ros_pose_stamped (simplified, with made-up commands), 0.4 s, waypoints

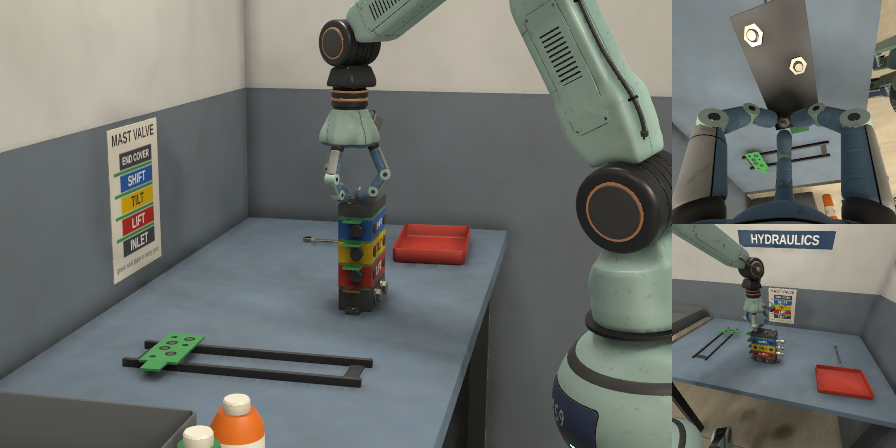R 279 -358 183, 0 0 -100, -36 93 0, 18, tips 0 -17 132, 15 9 132, -15 9 132. Base. Camera 583 1232 505, -17 -96 -22, -98 17 0
pose: {position: {x: 0.2788, y: -0.3579, z: 0.1829}, orientation: {x: -0.181, y: 0.983, z: 0.001, w: 0.001}}
gripper: {position: 0.0183}
thumb: {thumb_x: 0.0000, thumb_y: -0.0171, thumb_z: 0.1322}
index: {index_x: 0.0148, index_y: 0.0087, index_z: 0.1322}
middle: {middle_x: -0.0147, middle_y: 0.0088, middle_z: 0.1325}
base: {forward: 0.0000, left: 0.0000, turn_left: 0.000}

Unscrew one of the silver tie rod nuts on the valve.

pose: {position: {x: 0.2788, y: -0.3579, z: 0.1855}, orientation: {x: 0.135, y: 0.991, z: 0.000, w: 0.001}}
gripper: {position: 0.0185}
thumb: {thumb_x: 0.0000, thumb_y: -0.0173, thumb_z: 0.1323}
index: {index_x: 0.0144, index_y: 0.0090, index_z: 0.1324}
middle: {middle_x: -0.0143, middle_y: 0.0087, middle_z: 0.1325}
base: {forward: -0.0001, left: 0.0001, turn_left: 0.000}
